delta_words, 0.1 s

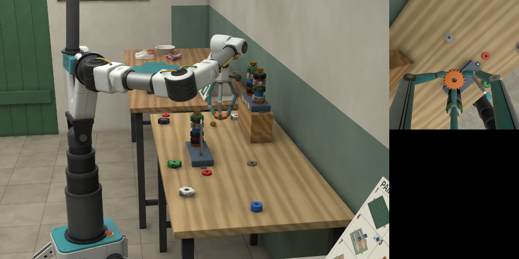R 109 724 2152, 1 100 0, -93 1 -38, 48, tips 0 -30 198, 26 15 199, -27 16 199. Base. Camera 917, 0 34 94, 100 0 0

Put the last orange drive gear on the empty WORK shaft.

R left 25 up 21 near 19 tipleft 1 close 15t500517496i476486492m524486492 B500500500
